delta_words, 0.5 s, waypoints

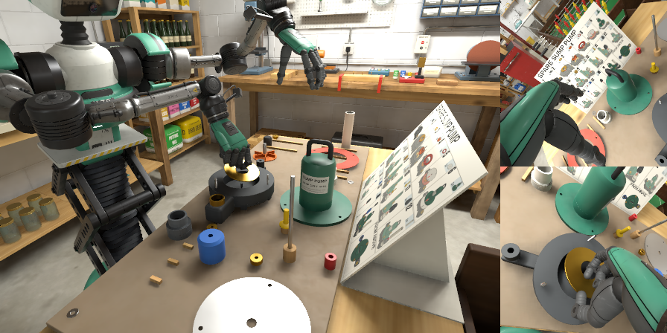R -57 345 722, -16 97 17, 75 23 -62, 12, tips 17 27 106, 18 65 108, 6 44 68, -10 41 60, -21 40 55. L 121 132 792, 0 100 0, -69 0 73, 96, tips 15 12 123, 21 -106 124, 4 -106 125, -13 -107 122, -28 -104 102. Base. Camera 1254, -1 43 90, 100 3 0

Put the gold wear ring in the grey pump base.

R left 1 down 7 tipaway 0 close 3t500501499i501495498m500500500r500500499l500500500 L right 0
